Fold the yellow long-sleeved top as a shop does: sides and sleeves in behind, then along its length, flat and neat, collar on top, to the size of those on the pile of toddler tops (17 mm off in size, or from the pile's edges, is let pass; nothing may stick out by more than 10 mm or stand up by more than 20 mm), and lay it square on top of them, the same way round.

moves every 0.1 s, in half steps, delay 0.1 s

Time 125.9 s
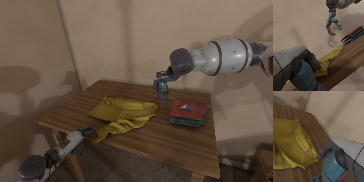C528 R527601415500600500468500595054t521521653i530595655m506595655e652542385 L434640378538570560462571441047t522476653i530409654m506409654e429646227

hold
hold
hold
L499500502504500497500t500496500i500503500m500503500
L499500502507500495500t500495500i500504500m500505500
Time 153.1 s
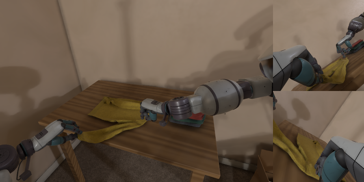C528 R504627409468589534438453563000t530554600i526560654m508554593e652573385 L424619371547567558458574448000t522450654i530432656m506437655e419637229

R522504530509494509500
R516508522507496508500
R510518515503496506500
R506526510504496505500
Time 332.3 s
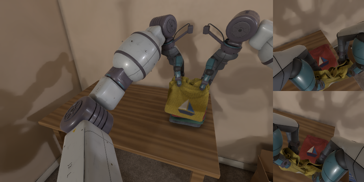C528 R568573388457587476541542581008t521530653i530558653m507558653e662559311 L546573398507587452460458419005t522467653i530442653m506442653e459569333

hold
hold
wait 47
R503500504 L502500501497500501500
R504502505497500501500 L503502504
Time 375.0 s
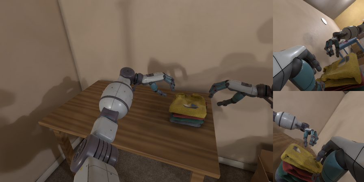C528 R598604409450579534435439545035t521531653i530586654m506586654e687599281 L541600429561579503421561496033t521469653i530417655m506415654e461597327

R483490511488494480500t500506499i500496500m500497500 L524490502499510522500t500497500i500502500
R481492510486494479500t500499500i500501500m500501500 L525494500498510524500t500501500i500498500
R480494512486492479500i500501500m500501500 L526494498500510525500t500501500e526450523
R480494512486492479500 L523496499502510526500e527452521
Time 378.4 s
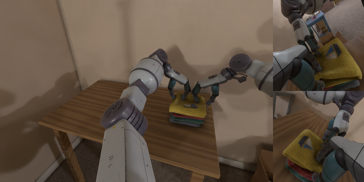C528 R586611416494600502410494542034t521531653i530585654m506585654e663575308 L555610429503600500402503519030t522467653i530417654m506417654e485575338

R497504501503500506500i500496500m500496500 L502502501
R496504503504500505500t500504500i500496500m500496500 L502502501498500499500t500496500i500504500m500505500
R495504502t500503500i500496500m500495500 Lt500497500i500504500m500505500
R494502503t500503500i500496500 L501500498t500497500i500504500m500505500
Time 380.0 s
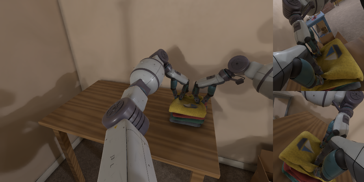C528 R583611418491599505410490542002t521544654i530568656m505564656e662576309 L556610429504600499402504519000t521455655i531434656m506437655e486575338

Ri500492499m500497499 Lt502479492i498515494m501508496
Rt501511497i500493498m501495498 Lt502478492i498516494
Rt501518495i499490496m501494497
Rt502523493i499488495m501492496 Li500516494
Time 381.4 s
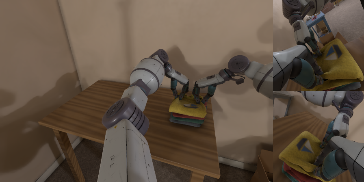C528 R583611418491599505410490542000t521544654i530566655m506564656e662575309 L556609429504600499402504519000t521455654i530436656m506438655e486575338

R500478500 L500482500
R500476500 L498478499
R501474498 L498478499502500501500
R501474498 L499478502
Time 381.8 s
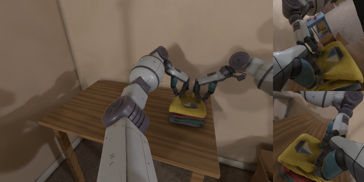C528 R583606418491599505410490542000t521544654i530566655m505564656e662573309 L556605428503600499402503519000t521455654i530436656m506439655e486573339

R500476500 L499480502
R500484500 L500482500
R500490500 L498490499
hold
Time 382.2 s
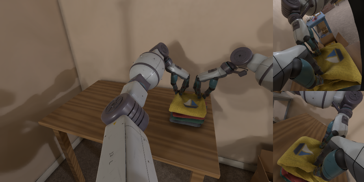C528 R583602417491599505410490542000t521544654i530566655m505564656e662572309 L556601429503600500402503519000t521454654i530436656m506438655e486571339

L500500500
hold
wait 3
R502498501 L499500502
R503498504 L500500504
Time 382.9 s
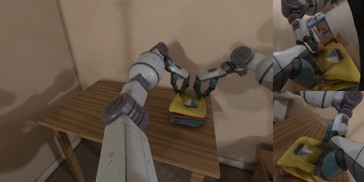C528 R583602418491599505410490542000t521544654i530566655m505564656e662571309 L556601429503600500402503519000t521454654i530436656m506438655e486571339

R503500506 L500498504
R503500506 L501498507
R504498509 L500500509
R504498509 L500500509
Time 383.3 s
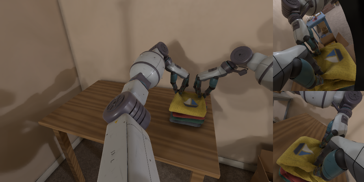C528 R584602419491599505410490542000t521544654i530566655m505564656e661571310 L556601430503600500402503519000t521454654i530436656m506438655e488569339

R504500509 L500498509
R504498509 L500498509
R505498507 L500498509
R505498507499500502500 L500498509
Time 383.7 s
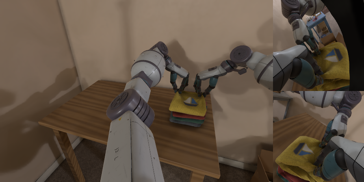C528 R584601421491599505410490542000t521545654i530566655m505564656e660571311 L556601432504600500402504519000t521454654i530436656m506438655e491567340

R505500507 L501500507
L500500504
L498500504
hold
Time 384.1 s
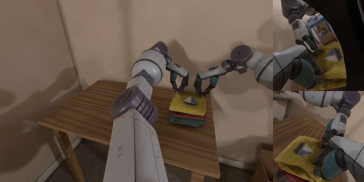C528 R585601422490599504410489542000t521545654i530566655m505564656e659571311 L556601433503600500402503519000t521454654i530435656m506438655e493566340

hold
hold
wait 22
R500498500501500498500
R500498500505500496500e508490498 L500498500504500500500
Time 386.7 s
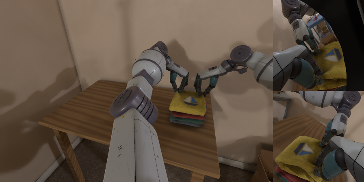C528 R585601422490599504410489542000t521545654i530566655m505564656e659571311 L556601433503600500402503519000t521454654i530435656m506438655e493566340

R500498500507502495500 L500498500510500498500e469512499
R500496500510502494500 L498498499511500497500
R500498500513502493500 L500498500513500498500
R502498501513500493500 L501500503513500498500
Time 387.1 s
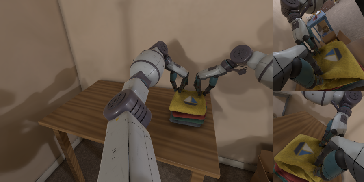C528 R585601422495599512410490542000t521545654i530566655m505564656e662569310 L556600434504600508402503519000t521454654i530435656m506438655e487569339

R503500504511500497500 L504498502511500497500
R504500505508502498500 L501500503508500498500
R503502506 L501502503505500498500
R502502505 L502502505501500498500
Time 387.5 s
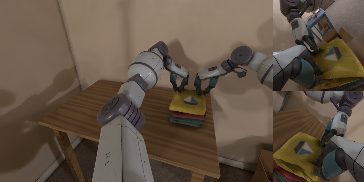C528 R586601424497598518410490543000t521545654i530566655m505564656e664570309 L557600434506599514402503519000t521454654i530435656m506438655e483572338

R503510506498498504500 L501508507495498497500
R505518507495498509500 L502514508491498495500
R506522506493500512500 L501520507489498494500
R504520505493498512500 L499518506487498495500
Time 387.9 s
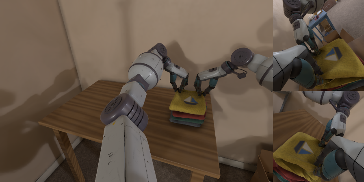C528 R586604425492599515410486542000t521545654i530566655m505564656e662573309 L557603436509599508402508518000t521454654i530435656m506438655e487571339

R504520502494498511500 L499516502487498495500
R502518501494498511500 L500514500490500497500
R502516501494500508500 L497514501492500498500
R500514500494498506500 L500510500493500496500
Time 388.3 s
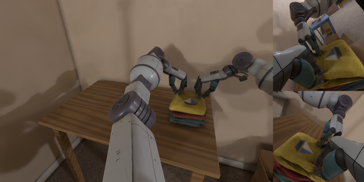C528 R586608425484598510411481542000t521545654i530566655m505564656e660577309 L557606436512599500402512516000t521454654i530435656m506438655e493570340

R502510501 L500506500495498497500
R500506500499500502500 L500504500
R500502500499500502500
hold
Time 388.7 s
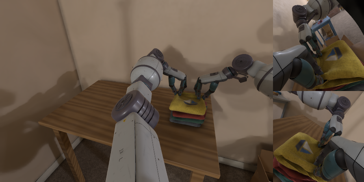C528 R586609425482598509411480541000t521545654i530566655m505564656e660578310 L557607435514599498402514515000t521454654i530435656m506438655e494570340

hold
hold
R500500500
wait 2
L499500502498500499500
hold
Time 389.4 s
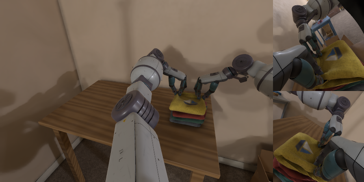C528 R586609425482598509411480541000t521545654i530566655m505564656e660578310 L557607436514599497402514515000t521454654i530435656m506438655e495569340

L500500500
hold
hold
hold
hold
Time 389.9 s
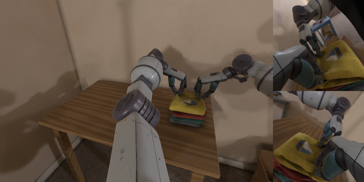C528 R586609425482598509411480541000t521545654i530566655m505564656e660578310 L557607435514599497402514515000t521454654i530435656m506438655e495569340

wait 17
R505502498t502520493i499489495m501492495 L496502500t502479493i499514495m500506497
R509504496t501511496i499497497m500500497 L492502502t501489496i499504498m500497499
R512504495499500497500t500496499i500510500m500510498 L489502503t501504499i499490501m500484501
R512502495t500488500i500512499m500516499e511492497 L490502502501500503500t500513499i499487499m500480500
R512502495499500497500t500485500i500515499m501514499 L490502502t501514499i500480499m500483499
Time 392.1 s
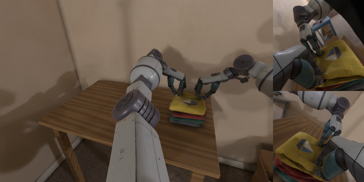C528 R588610424483598508411481541006t522545653i530572655m505571654e661578309 L555607436514599497402514515004t521456653i530433656m506429655e494569340

R509502496m500511500 L490502502i500484498
R509502496498500499500t500496500i500505500m500504500 L490500502t500504500i500491499m500497500
R512502495499500497500 L489502503
R512500495499500497500 L489502503499500502500t500499501i500501500
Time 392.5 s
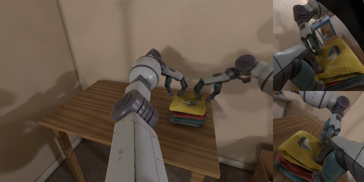C528 R591610423484598508411482542031t521532653i530584654m506584654e663577308 L553608436513599498402513515032t521468653i530416654m506416654e494569340

R512500495499500497500 L490500502t500499500
R509502496497500496500 L490500502501500503500
R509502496 L489502503
R509500496499500497500 L489502503
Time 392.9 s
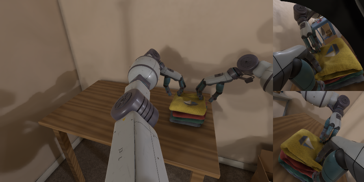C528 R593610422486599507410485542031t521532653i530584654m506584654e664577308 L551608437511599498402511515030t521467653i530417655m506416654e494568340

R512500495499500497500 L492502502501500503500
R506500497 L495500502
R501500498498500499500
R500502500
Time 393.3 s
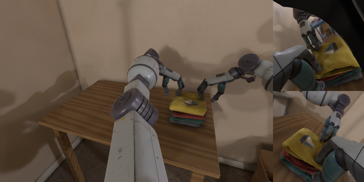C528 R595610421487599506410486542031t521532653i530584654m506584654e665576307 L549608437510599498402510515031t521467653i530417655m506416654e493568340

Rm500499500
hold
hold
hold
R501490498 L500490500
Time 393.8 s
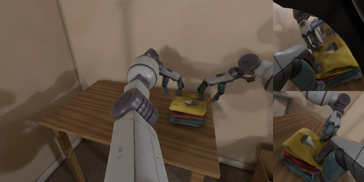C528 R595610421488599506410486542031t521532653i530584654m506583654e665576307 L549608437510599498402510515031t521467653i530417655m506416654e493568340

R502480496500502500500 L498480499500498500500
R505468496500506500500 L496466500501494498500
R506460494500510500500e517478493 L491460500501492498500e470490497
R507456495500514500500e522476489 L491460500500490500500
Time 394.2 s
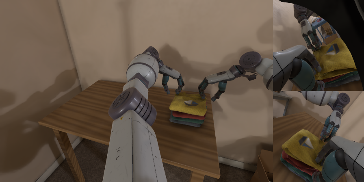C528 R595606421488599506412486545031t521532653i530584654m506583654e667574306 L548603437511599499401511513030t521467653i530417655m506416654e490566340

R506458494500516500500e524472490 L493462501500486500500
R506466494498518499500e522476489 L493468501500484500500
R507466495499522497500 L492470502500484500500
R506472494497524496500 L490476502499482502500
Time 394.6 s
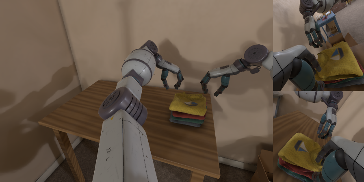C528 R597598420489599507417487554031t521532653i530584654m506583654e671569304 L547596437510599500401510504030t521467653i530417655m506416654e484566339

R504476493497526496500 L493480501499480502500
R503480495496528495500 L493486501501480503500
R503488495496528495500 L495490502501480503500
R502494496496522498500 L495496502499484502500
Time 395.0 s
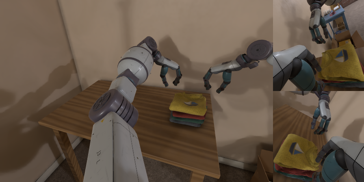C528 R598592418494600506431491571031t521532653i530584654m506583654e675563302 L545591438508600501401508488030t521467653i530417655m506416654e475567337

R502498496498514499500 L497498501500490500500
R503500499
hold
L500500500500500500500
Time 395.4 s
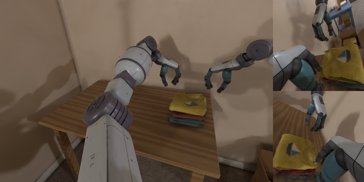C528 R599592418495600505437493578031t521532653i530584654m506583654e676562301 L544591438507600501402507481030t521467653i530417655m506416654e474568337

L500500500
Li500499500
Lt518494500i501487501m500494502
Lt548472491i503457498m499471506
Lt562448473i506427481m500431497
Lt546431454i506429469m500417481
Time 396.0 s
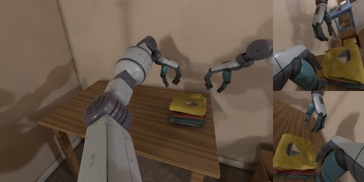C528 R598592418495600505437493577031t521532653i530584654m506583654e676562301 L544591438507600501402507481040t555453651i531388655m505398660e473568337

Lt505429445i504455473m501435473
Lt485452462m501467479
Lt485478482i501489490m501487489
Lt492493495m500490491
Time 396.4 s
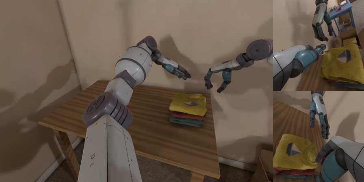C528 R598592418495600505437493577031t521532653i530584654m506583654e676562301 L544591438507600501402507481031t578375593i537329626m506319635e474568337

Li501496495m500492492
L498502499501502498500i501499498
L499504497t499500501
L498508495500504496500i500500499
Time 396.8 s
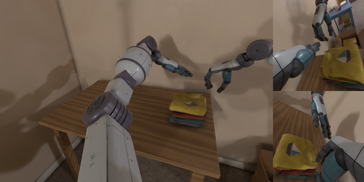C528 R598592418495600505437493577031t521532653i530584654m506583654e676562301 L544591438508600501402508482035t573372591i538323620m506311626e473568337

L498512490500508491500
L497520485501510489500i500500501
L498524483502512488500
L499526481501514485500
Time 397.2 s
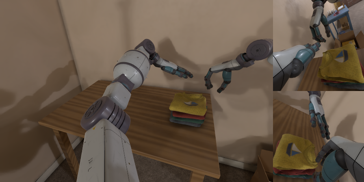C528 R598592418495600505437493577031t521532653i530584654m506583654e676562301 L544594435514599502402514488036t573372592i538322619m506310626e470574335

L501528480500516484500i500500499
L504530480500516484500i500498498
L509532480500514484500i500499499e491532491
L510534478500514484500i500501501
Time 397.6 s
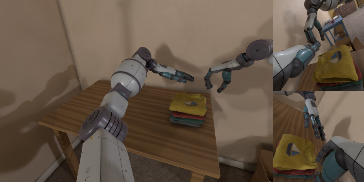C528 R598592418495600505437493577031t521532653i530584654m506583654e676562301 L545600431526596500404526499036t573372592i538321618m506310626e468582333

L510532478498516483500i500502501
L511534479498516483500i500501501
L513536480498514483500
L516536479498514483500
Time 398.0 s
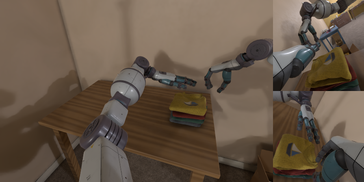C528 R598592418495600505437493577031t521532653i530584654m506583654e676563301 L548607426538592496408538510036t573372592i538322619m506310626e469590332

L517536477496516482500
L524536476495518479500
L530540473495518479500
L528542477495514484500
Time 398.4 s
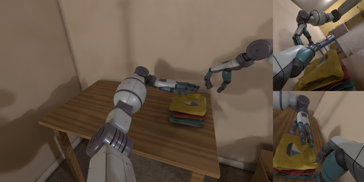C528 R598592418495600505437493577031t521532653i530584654m506583654e676562301 L553614421550586489417552520036t573372592i538323620m506310626e475597331

L523542483495510488500
L512540490497506494500
L505542496
L500538500
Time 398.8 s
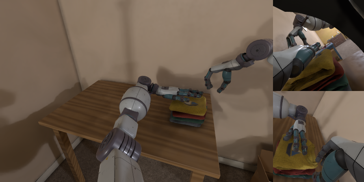C528 R598592418495600505437493577031t521532653i530584654m506583654e676562301 L557623417556581483423559524036t573372592i538323620m506310626e480601330

L500532500500500500500
L500522500e502500501
L500516500
hold
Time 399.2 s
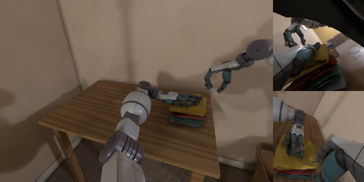C528 R598592418495600505437493577031t521532653i530584654m506583654e676562301 L557629417556581483423559524036t573372592i538323620m506310626e481601330

Lt499499499
hold
hold
Lt499500500
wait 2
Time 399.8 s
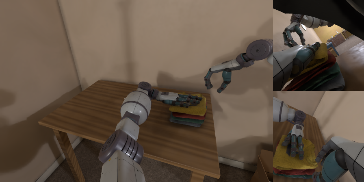C528 R598592418495600505437493577031t521532653i530584654m506583654e676562301 L557630417556581483422558524035t572371591i538323620m506310626e481602330

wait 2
Lt501501501
hold
L500502500
L500502500501500503500
L497504501502500505500
L495504502502500508500
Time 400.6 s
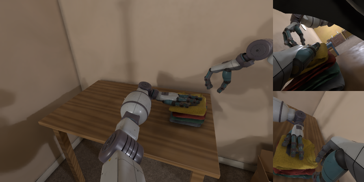C528 R598592418495600505437493577031t521532653i530584654m506583654e676562301 L557630417555582483422557524036t572372592i538323620m506310626e481601330

L495504502503500511500
L495504502503500511500
L495504502504500509500
L495506502503500506500
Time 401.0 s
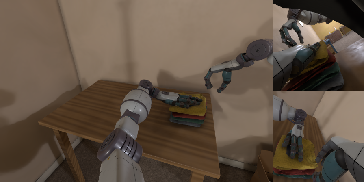C528 R598592418495600505437493577031t521532653i530584654m506583654e676562301 L556631417549586485418552525036t572372592i538322619m506310626e480600331

L497504501502500505500
hold
hold
hold
